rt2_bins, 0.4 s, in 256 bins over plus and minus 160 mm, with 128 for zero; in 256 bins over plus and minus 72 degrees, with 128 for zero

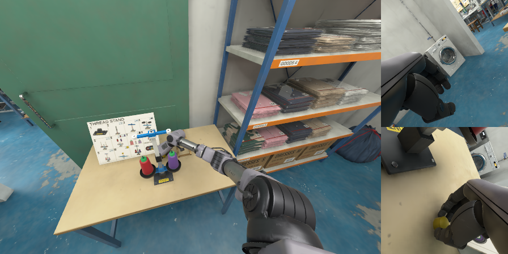R 523 -579 17, 26 -23 -94, 65 76 -1, 18, tips 15 30 124, 22 62 125, 5 63 125, -12 43 56, -28 40 50. L 409 291 120, 43 6 -90, -90 -4 -43, 25, tips 15 -27 124, 22 -67 125, 5 -67 125, -11 -40 66, -27 -38 59. Base. Head -74 40. Camera 183 -82 772, 21 -74 -65, -96 -27 0

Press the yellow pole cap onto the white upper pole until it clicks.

0 128 128 133 128 128 128 247 128 128 128 128 128 128 128 128 128 128 128 128 128 128 128 128 128 128 128 128 128 190 128 128 128 128 128 128 128 128 128 128 128 128 128 128 128 128 128 128 128 128
